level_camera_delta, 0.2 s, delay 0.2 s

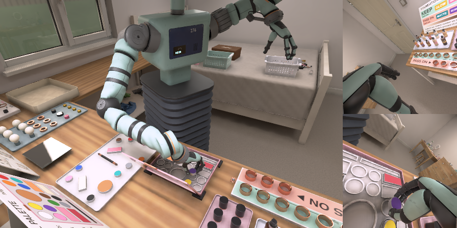R 55 600 536, 0 100 0, 94 0 35, 22, tips 12 23 104, 20 58 105, 6 58 105. L 388 232 763, 0 100 0, -52 0 85, 81, tips 13 10 103, 18 -89 104, 3 -90 105. Base. Camera 642, -2 53 84, 100 4 0

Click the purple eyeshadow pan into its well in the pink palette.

R499517500499500500485t501509498i499494499m500495499 L500500500 B500500500
